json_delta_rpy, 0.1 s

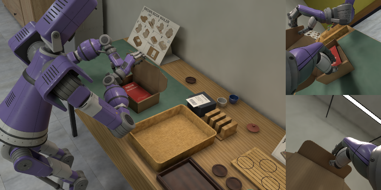R 562 2 1063, 98 7 -16, 16 1 99, 14, tips 15 34 124, 22 62 125, 5 64 123, -12 63 121. L 489 125 902, 1 -19 -98, -10 98 -19, 17, tips 15 -31 124, 20 -63 125, 5 -63 126, -12 -63 122. Base. Camera -261 -1156 1894, 47 64 -60, 82 -57 4

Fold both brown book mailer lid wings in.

{"right": {"position": {"x": -7.8, "y": 0.0, "z": 2.6}, "grip": 0.31, "thumb": {"thumb_x": 0.8, "thumb_y": 3.4, "thumb_z": 0.5}, "index": {"index_x": -1.0, "index_y": -1.2, "index_z": -0.1}, "ring": {"ring_x": 0.0, "ring_y": -2.9, "ring_z": 0.9}}, "left": {"position": {"x": 2.0, "y": 4.2, "z": 5.1}, "rotation": {"roll": -2.2, "pitch": 1.3, "yaw": 3.0}, "grip": 0.27}}
